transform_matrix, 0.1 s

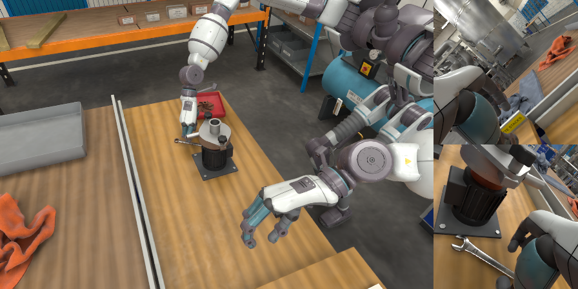R 838 -150 741, 0 -2 -100, 53 85 -1, 30, tips 24 23 135, 24 93 137, 8 54 93. L 864 481 986, 43 15 -89, -90 12 -41, 43, tips 21 -26 153, 30 -90 155, 6 -90 154. Base. Camera 1071 723 1528, -27 -68 -68, -93 36 2
right matrix: -0.850 0.527 0.003 0.838 0.527 0.850 -0.017 -0.150 -0.011 -0.013 -1.000 0.741; gripper: 0.030; thumb: 0.024 0.023 0.135; index: 0.024 0.093 0.137; middle: 0.008 0.054 0.093
left matrix: -0.041 -0.902 0.429 0.864 -0.981 0.118 0.155 0.481 -0.190 -0.415 -0.890 0.986; gripper: 0.043; thumb: 0.021 -0.026 0.153; index: 0.030 -0.090 0.155; middle: 0.006 -0.090 0.154
base: 0.000 0.000 0.000

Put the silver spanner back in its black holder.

right matrix: -0.850 0.527 0.004 0.834 0.527 0.850 -0.016 -0.142 -0.012 -0.012 -1.000 0.737; gripper: 0.017; thumb: 0.024 0.033 0.133; index: 0.026 0.083 0.135; middle: 0.008 0.054 0.094
left thumb: 0.022 -0.027 0.153
